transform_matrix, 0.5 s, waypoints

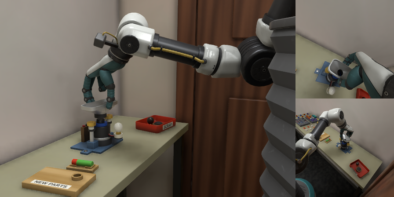R 473 -413 121, 0 0 -100, 82 -57 0, 48, tips 15 16 124, 23 78 125, 7 78 125, -10 43 56, -22 42 50. Base. Camera 349 397 284, -1 -98 -18, -100 1 0
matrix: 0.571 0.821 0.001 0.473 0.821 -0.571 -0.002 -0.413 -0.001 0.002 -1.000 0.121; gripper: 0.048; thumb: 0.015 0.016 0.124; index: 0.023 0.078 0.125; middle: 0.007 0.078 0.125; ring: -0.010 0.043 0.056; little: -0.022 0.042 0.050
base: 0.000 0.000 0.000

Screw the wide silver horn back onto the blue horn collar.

matrix: 0.571 0.821 0.001 0.473 0.821 -0.571 -0.002 -0.413 -0.001 0.002 -1.000 0.111; gripper: 0.033; thumb: 0.016 0.037 0.120; index: 0.023 0.067 0.124; middle: 0.006 0.067 0.122; ring: -0.010 0.044 0.056
